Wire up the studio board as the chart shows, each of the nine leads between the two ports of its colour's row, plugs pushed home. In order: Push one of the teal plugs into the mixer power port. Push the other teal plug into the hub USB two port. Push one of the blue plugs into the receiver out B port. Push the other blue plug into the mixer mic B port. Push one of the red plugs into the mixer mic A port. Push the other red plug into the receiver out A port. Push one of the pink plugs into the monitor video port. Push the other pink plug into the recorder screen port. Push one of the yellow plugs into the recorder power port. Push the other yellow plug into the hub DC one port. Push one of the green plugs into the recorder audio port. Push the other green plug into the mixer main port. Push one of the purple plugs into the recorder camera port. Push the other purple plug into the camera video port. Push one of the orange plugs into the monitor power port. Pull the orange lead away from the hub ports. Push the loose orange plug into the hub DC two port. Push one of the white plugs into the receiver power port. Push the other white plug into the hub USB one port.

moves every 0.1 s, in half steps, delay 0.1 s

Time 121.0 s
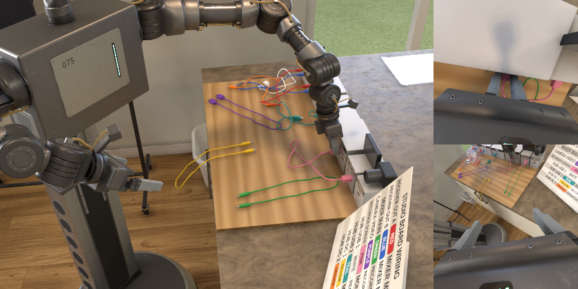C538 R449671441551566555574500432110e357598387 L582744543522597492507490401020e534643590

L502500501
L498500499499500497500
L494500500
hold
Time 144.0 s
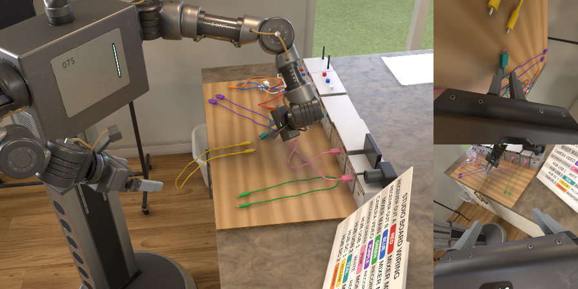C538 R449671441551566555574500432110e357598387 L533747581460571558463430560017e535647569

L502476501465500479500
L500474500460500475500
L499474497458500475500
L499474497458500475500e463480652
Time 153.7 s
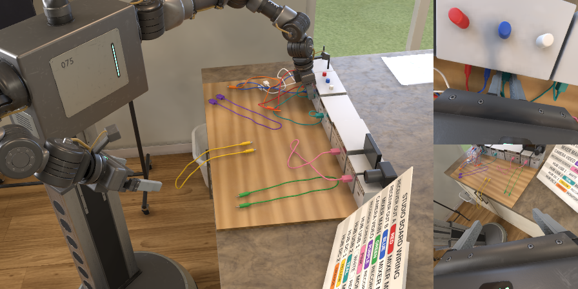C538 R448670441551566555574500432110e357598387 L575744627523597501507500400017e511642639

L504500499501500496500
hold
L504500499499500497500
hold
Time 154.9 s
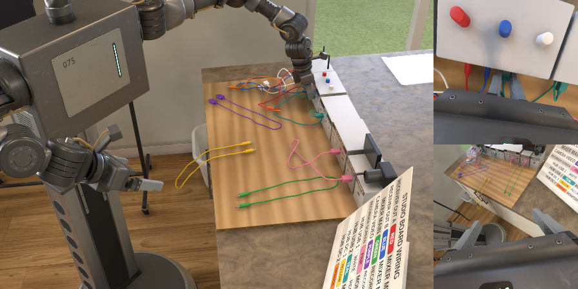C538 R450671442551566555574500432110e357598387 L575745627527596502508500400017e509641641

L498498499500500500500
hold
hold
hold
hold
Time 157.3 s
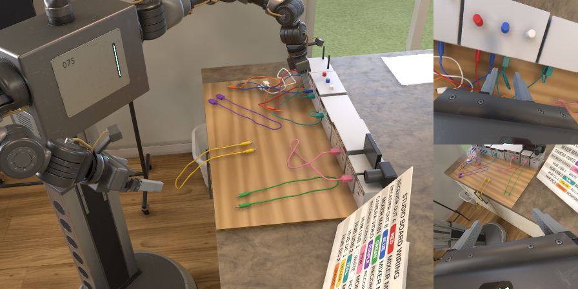C538 R449671441551566555574500432110e357598387 L567725626527596502507500400049e497639652

L417428494
L432456495
L456478497e472490518
L479494499
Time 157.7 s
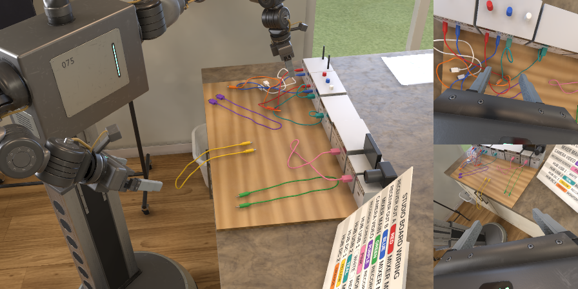C538 R449671442551566555574500432110e357598387 L553714625527596502508500400060e487639658

hold
hold
hold
L498500499
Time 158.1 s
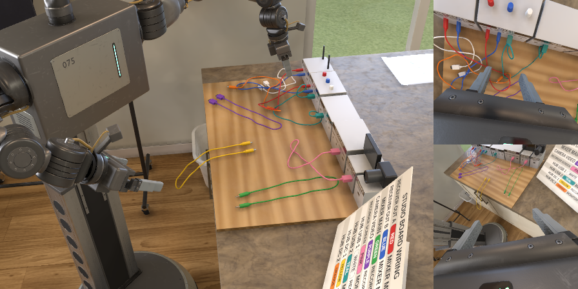C538 R449671441551566555574500432110e357598387 L553714625526597502508500400060e486638658

hold
hold
L498500499
hold
hold
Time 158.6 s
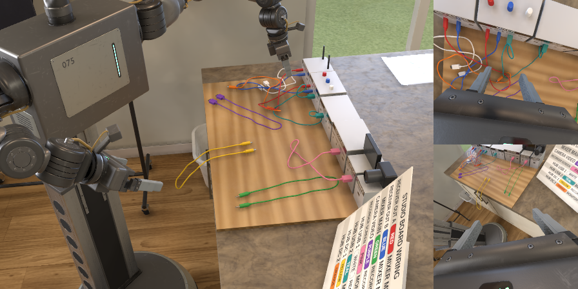C538 R449671441551566555574500432110e357598387 L552714625526597502508500400060e486638658

hold
L500498500
R500498500
Re495506502 Le500512500
Re492510506 Le500520500
Re489514507 L500498500e500526500
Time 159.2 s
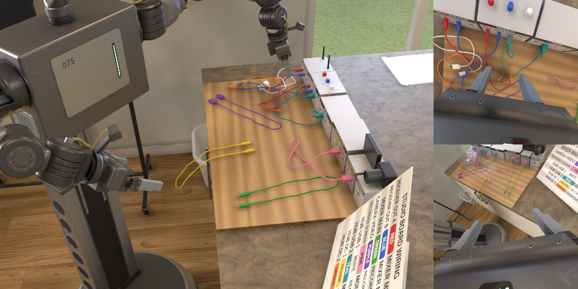C538 R449671441551566555574500432110e356599388 L552714625526597502508500400060e486640659

Re489514507 Le500528500
Re488518509 Le500532500
Re486520510 Le503528499
Re486522510 Le501516498
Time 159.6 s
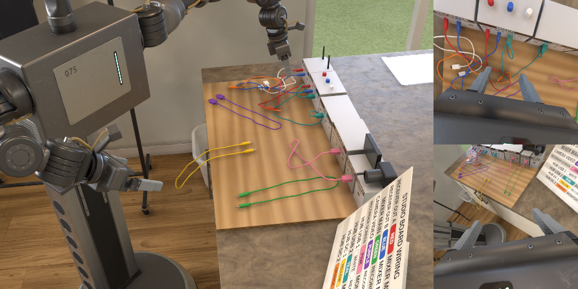C538 R449671442551566555574500432110e354603390 L552714625526596502507500400060e486646659

Re488522509 Le501506498
Re488522509 L498500499e500502500
Re488520509 Le498502499
Re491520507 Le499502497
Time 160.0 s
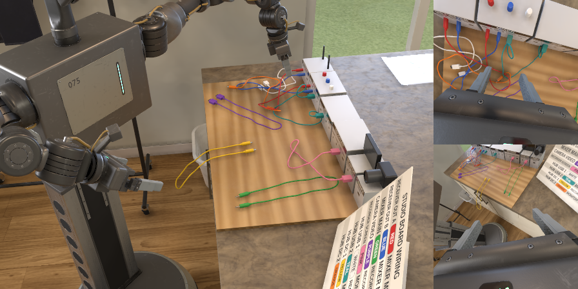C538 R449670441551566555574500432110e352607391 L552714625526597502507500400060e486647658

R500500500e494516506 L500500500e499502497
Re494512504 L500502500e499502497
R500502500
hold
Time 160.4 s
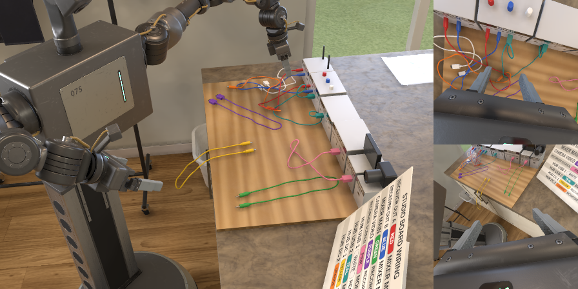C538 R449670441551566555574500432110e350610393 L552714625526597502508500400060e486647658

hold
hold
L492506487500500500494
L482512468501500503500e509488493
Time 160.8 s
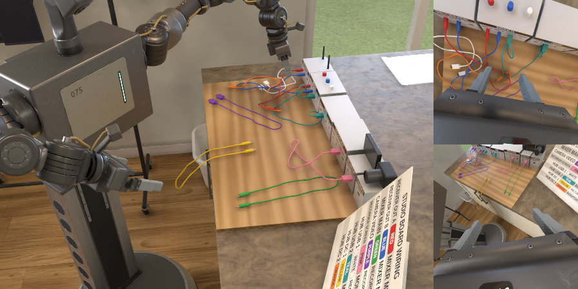C538 R449671442551566555574500432110e351610392 L552715624526597502508500400060e486647658

L464524441500498506500e521480484
L448534414499494510494e537484475
L435542390497494514500e556494462
L431546382499494515494e571514455
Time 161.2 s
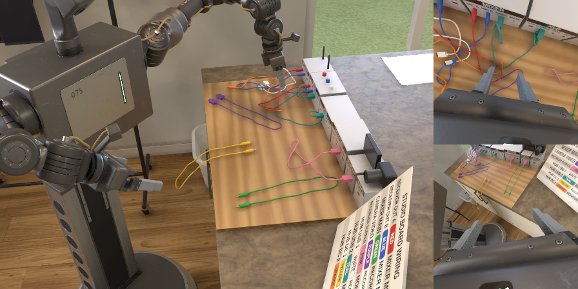C538 R449671442551566555574500432110e350610393 L542721608520598502510500401048e493644653

L446536413498496512500e556524462
L467522448497496508494e535516474
L479512469499498504500e524508479
L482510472499500504494e522502480
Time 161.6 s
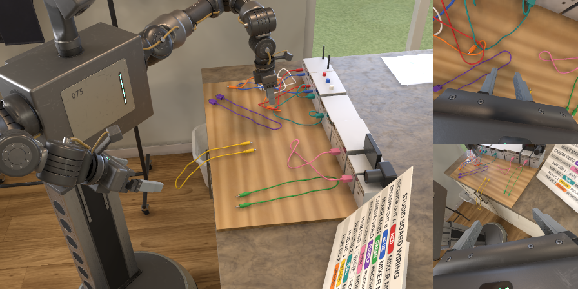C538 R450671441551566555574500432110e350610393 L534726594514599502513500401036e502648647

L483510471499500504500e522504480
L483510471501498504497e523498478
L483510471e523494478
L483512471499498504500e519472475
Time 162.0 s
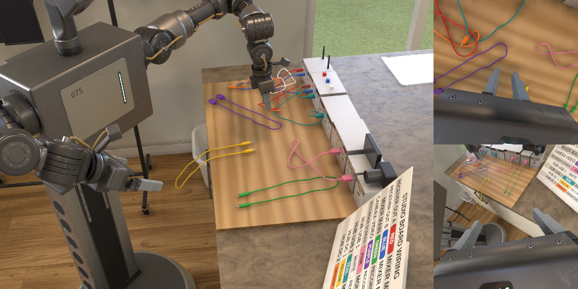C538 R449671441551566555574500432110e350610393 L530729588512599502514501401027e507648643

L480510465499498504500e526444463
L467514448498496506500e539412431
L456516427497496508500e552396395
L451518417499496510500e555410375
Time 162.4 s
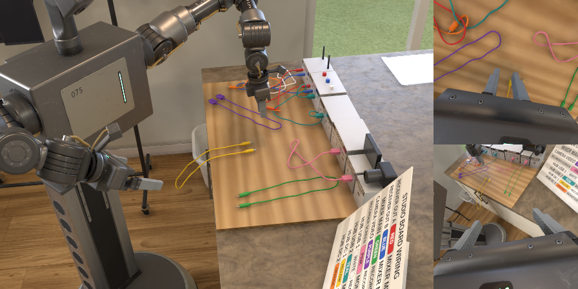C538 R449671442551566555574500432110e351610393 L524732578508600502516500401027e515631629

L448522412498496512500e555444369
L448530414496496511500
L461540437497496509500
L475546463
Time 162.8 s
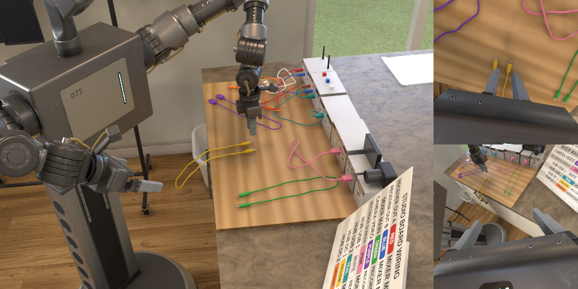C538 R449671441551566555574500432110e350610393 L514738561501600501519501402027e525625603

L491538484
L498524495
L501510503
L499504502
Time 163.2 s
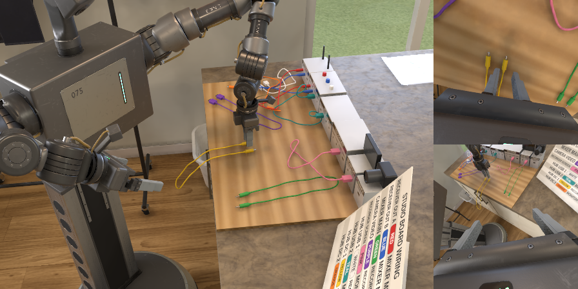C538 R449671441551566555574500432110e350610393 L513744559500600501519501402027e528629598

L500500500
hold
hold
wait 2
L501500503
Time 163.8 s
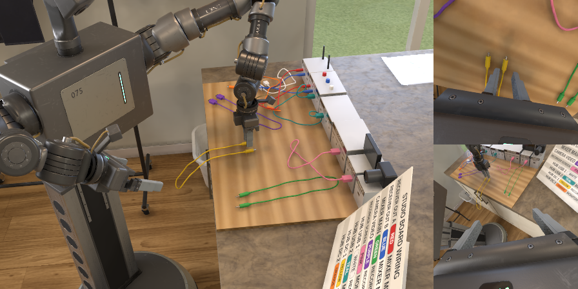C538 R449671441551566555574500432110e350610393 L513744559500600501519501402027e528629598

hold
hold
hold
L499504502499498502500
